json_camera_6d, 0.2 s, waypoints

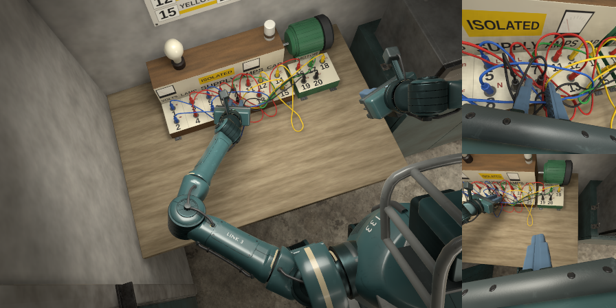R 317 -139 865, -17 -17 97, 83 -55 5, 0. L 17 -168 1236, 13 -50 85, 99 5 -12, 24. Base. Camera 2051, -8 -33 -94
{"right": {"position": [0.317, -0.139, 0.865], "rotation": [-0.528, -0.815, -0.239, 0.832, -0.552, 0.047], "gripper": 0.000}, "left": {"position": [0.017, -0.168, 1.236], "rotation": [-0.012, -0.863, -0.506, 0.992, 0.054, -0.115], "gripper": 0.024}, "base": [0.000, 0.000, 0.000]}

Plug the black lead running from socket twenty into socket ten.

{"right": {"position": [0.317, -0.138, 0.864], "rotation": [-0.528, -0.815, -0.240, 0.832, -0.552, 0.047], "gripper": 0.000}, "left": {"position": [0.011, -0.150, 1.185], "rotation": [-0.006, -0.881, -0.473, 0.992, 0.054, -0.113], "gripper": 0.028}, "base": [0.000, 0.000, 0.000]}
